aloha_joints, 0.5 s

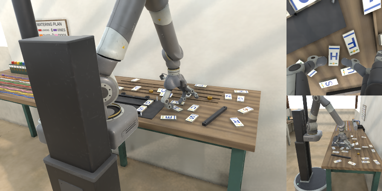R joints 49 22 34 128 -34 37 21, 467 -136 886, 6 -3 -100, 89 -45 7, 40, tips 0 -33 158, 30 125 157, 0 31 160, -30 124 157. Torso joints 732. Base. Camera -522 -505 1382, 80 46 -38, 47 -88 -6
[0.851, 0.384, 0.592, 2.235, -0.591, 0.643, 0.360, 0.26, 0.000, -0.033, 0.158, 0.030, 0.125, 0.157, 0.000, 0.031, 0.160, -0.030, 0.124, 0.157, 0.732, 0.000, 0.000, 0.000]

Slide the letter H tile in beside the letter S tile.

[0.833, 0.402, 0.572, 2.237, -0.607, 0.622, 0.384, 0.26, 0.000, -0.032, 0.158, 0.030, 0.125, 0.157, 0.000, 0.031, 0.160, -0.030, 0.124, 0.157, 0.731, 0.000, 0.000, 0.000]
